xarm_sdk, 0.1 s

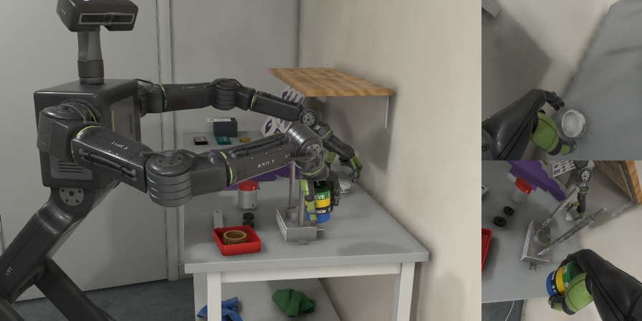R 609 -88 108, 14 -1 -99, 22 97 2, 49, tips 16 13 124, 21 77 125, 4 78 125, -12 72 122, -27 73 109. L 688 390 52, 6 14 -99, -97 25 -2, 68, tips 15 -5 124, 24 -88 126, 7 -88 126, -10 -40 66, -22 -40 59. Base. Camera 598 -1274 558, -14 95 -27, 99 15 0
right.set_servo_cartesian([609.0, -88.2, 108.0, 178.6, 8.0, 166.9])
right.set_gripper_position(438)
right.move_thumb(15.6, 12.8, 124.4)
right.move_index(21.4, 76.7, 125.3)
right.move_middle(4.0, 77.9, 125.2)
right.move_ring(-11.9, 71.5, 121.5)
right.move_little(-27.4, 73.1, 109.1)
left.set_servo_cartesian([687.9, 390.5, 51.9, -178.8, 8.8, -104.2])
left.set_gripper_position(599)
left.move_thumb(15.3, -5.4, 124.5)
left.move_index(23.7, -87.9, 125.6)
left.move_middle(6.7, -88.1, 125.6)
left.move_ring(-9.6, -40.5, 65.5)
left.move_little(-21.8, -39.5, 59.1)
base.move(0.0, 0.0, 0.0)

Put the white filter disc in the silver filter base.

right.set_servo_cartesian([608.9, -88.3, 108.4, 178.6, 8.0, 166.9])
right.set_gripper_position(308)
right.move_thumb(16.9, 35.9, 120.4)
right.move_index(20.2, 63.2, 123.4)
right.move_middle(4.0, 69.9, 123.3)
right.move_ring(-12.4, 69.5, 120.8)
right.move_little(-27.0, 73.4, 109.1)
left.set_servo_cartesian([687.6, 389.3, 46.2, -178.9, 9.0, -104.0])
left.set_gripper_position(602)
left.move_thumb(15.3, -5.2, 124.4)
left.move_index(23.7, -88.1, 125.6)
left.move_middle(6.6, -88.3, 125.6)
left.move_ring(-9.6, -40.4, 64.8)
left.move_little(-20.9, -39.6, 58.4)
base.move(0.2, 0.0, 0.0)
